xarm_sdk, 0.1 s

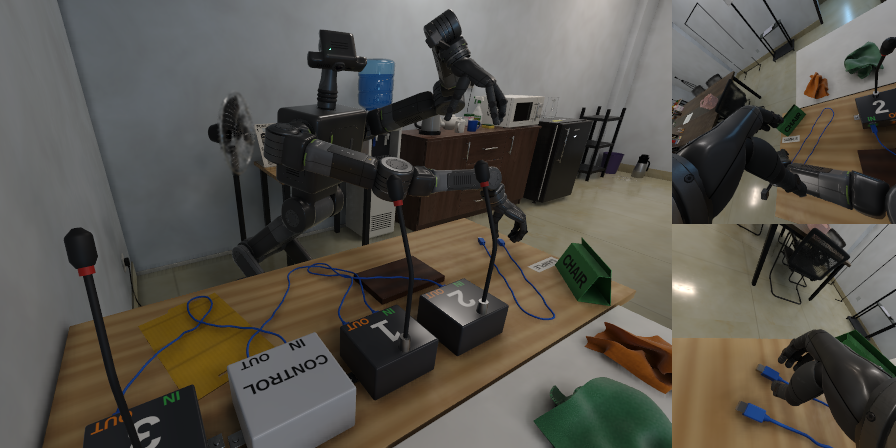R 607 192 799, -4 7 -100, 87 49 0, 30, tips 15 24 124, 21 69 125, 4 69 125, -13 69 122, -28 71 110. L 504 -22 1174, 0 0 -100, -100 0 0, 96, tips 15 12 123, 21 -106 124, 4 -106 125, -13 -107 122, -28 -104 102. Base. Camera 733 -921 1269, -53 74 -40, 81 58 0
right.set_servo_cartesian([606.8, 191.9, 798.9, -179.9, -4.9, 119.3])
right.set_gripper_position(262)
right.move_thumb(14.8, 24.4, 123.9)
right.move_index(20.9, 68.7, 125.4)
right.move_middle(4.2, 69.4, 125.0)
right.move_ring(-12.6, 69.3, 121.8)
right.move_little(-27.6, 70.9, 109.6)
left.set_servo_cartesian([503.7, -22.4, 1174.0, -179.9, 0.1, -90.0])
left.set_gripper_position(850)
left.move_thumb(15.1, 12.0, 123.1)
left.move_index(21.1, -105.7, 124.2)
left.move_middle(4.0, -106.2, 125.3)
left.move_ring(-12.5, -106.9, 121.5)
left.move_little(-28.1, -104.4, 102.2)
base.move(0.0, 0.0, 0.0)

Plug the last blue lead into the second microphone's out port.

right.set_servo_cartesian([607.0, 190.1, 799.3, -179.9, -4.9, 119.3])
right.move_thumb(14.8, 24.5, 123.9)
right.move_index(20.9, 68.6, 125.4)
right.move_middle(3.6, 69.7, 124.8)
right.move_ring(-12.8, 69.3, 122.0)
right.move_little(-27.6, 71.1, 109.6)
left.set_servo_cartesian([503.6, -22.5, 1174.1, -179.9, 0.1, -90.0])
base.move(-0.1, 0.1, 0.0)
